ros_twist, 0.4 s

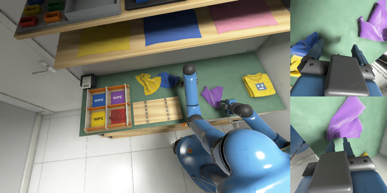R 380 -50 69, 49 0 -87, 87 -11 49, 30. L 577 150 130, 16 -26 -95, -87 -49 -1, 93. Base. Camera 112 444 1044, 39 6 -92, -11 -99 -11

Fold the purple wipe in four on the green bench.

right_twist: {linear: {x: 0.062, y: -0.067, z: 0.030}, angular: {x: 0.31, y: 0.31, z: -0.40}}
right_gripper: {position: 0.038}
left_twist: {linear: {x: 0.000, y: 0.000, z: 0.000}, angular: {x: 0.00, y: 0.00, z: 0.00}}
left_gripper: {position: 0.093}
cmd_vel: {linear: {x: 0.000, y: 0.000}, angular: {z: 0.000}}
